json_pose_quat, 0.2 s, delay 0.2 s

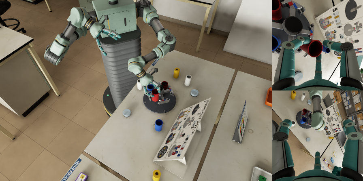R 384 -105 485, 48 61 -63, 87 -39 29, 142, tips 0 -82 147, 71 41 147, -71 41 147. L 602 92 184, 50 44 -75, 56 49 67, 45, tips 0 25 143, 30 -13 146, -30 -13 145. Base. Camera 1306 -245 1159, -61 17 -78, 32 94 -4
{"right": {"position": [0.384, -0.105, 0.485], "rotation": [0.112, -0.723, -0.541, -0.416], "gripper": 0.142, "thumb": [0.000, -0.082, 0.147], "index": [0.071, 0.041, 0.147], "middle": [-0.071, 0.041, 0.147]}, "left": {"position": [0.602, 0.092, 0.184], "rotation": [0.146, 0.385, 0.851, 0.326], "gripper": 0.045, "thumb": [0.000, 0.025, 0.143], "index": [0.030, -0.013, 0.146], "middle": [-0.030, -0.013, 0.145]}, "base": [0.000, 0.000, 0.000]}

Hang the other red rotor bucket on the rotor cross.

{"left": {"position": [0.601, 0.092, 0.164], "rotation": [0.141, 0.380, 0.855, 0.323], "gripper": 0.030, "thumb": [0.000, 0.025, 0.144], "index": [0.018, -0.010, 0.142], "middle": [-0.018, -0.010, 0.142]}}
